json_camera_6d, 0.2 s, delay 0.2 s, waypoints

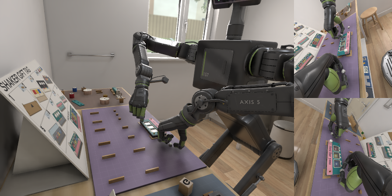R -22 98 744, -6 95 31, -11 30 -95, 1, tips 18 34 106, 19 57 108, 7 44 66, -10 42 59, -22 41 53. L 82 169 594, -4 95 30, 80 21 -56, 9, tips 18 -30 107, 17 -64 108, 6 -44 74, -10 -40 66, -21 -39 59. Base. Camera 345, 5 -95 -31
{"right": {"position": [-0.022, 0.098, 0.744], "rotation": [0.992, 0.087, -0.090, -0.112, 0.300, -0.947], "gripper": 0.001, "thumb": [0.018, 0.034, 0.106], "index": [0.019, 0.057, 0.108], "middle": [0.007, 0.044, 0.066], "ring": [-0.010, 0.042, 0.059], "little": [-0.022, 0.041, 0.053]}, "left": {"position": [0.082, 0.169, 0.594], "rotation": [0.600, -0.214, 0.771, 0.799, 0.212, -0.563], "gripper": 0.009, "thumb": [0.018, -0.030, 0.107], "index": [0.017, -0.064, 0.108], "middle": [0.006, -0.044, 0.074], "ring": [-0.010, -0.040, 0.066], "little": [-0.021, -0.039, 0.059]}, "base": [0.000, 0.000, 0.000]}

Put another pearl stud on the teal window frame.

{"right": {"position": [-0.022, 0.098, 0.744], "rotation": [0.992, 0.094, -0.088, -0.112, 0.301, -0.947], "gripper": 0.006, "thumb": [0.018, 0.030, 0.107], "index": [0.019, 0.061, 0.108], "middle": [0.007, 0.045, 0.066], "ring": [-0.010, 0.042, 0.058], "little": [-0.021, 0.041, 0.053]}, "left": {"position": [0.082, 0.168, 0.594], "rotation": [0.600, -0.208, 0.773, 0.798, 0.221, -0.560], "gripper": 0.000, "thumb": [0.018, -0.035, 0.107], "index": [0.019, -0.054, 0.108], "middle": [0.006, -0.044, 0.074], "ring": [-0.010, -0.040, 0.064], "little": [-0.022, -0.039, 0.060]}, "base": [0.000, 0.000, 0.000]}
